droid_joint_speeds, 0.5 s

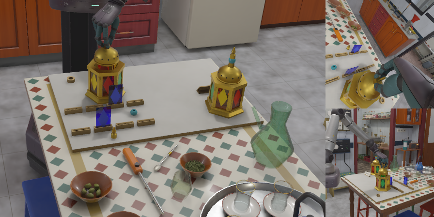R joints -56 31 -32 104 -35 36 93, 534 156 225, 4 -2 -100, 80 -60 5, 11, tips 14 34 124, 24 57 126, 5 61 125, -10 42 56, -22 41 51. Torso joints 685. Camera 2153 218 1039, -83 8 -55, 4 100 8

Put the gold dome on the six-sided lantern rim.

[0.01, 0.01, 0.01, -0.01, 0.01, 0.00, 0.00, 1.00, 0.002, -0.002, 0.001, 0.000, -0.002, -0.001, 0.000, -0.002, -0.002, 0.000, 0.000, 0.000, 0.000, 0.000, 0.000, 0.000]
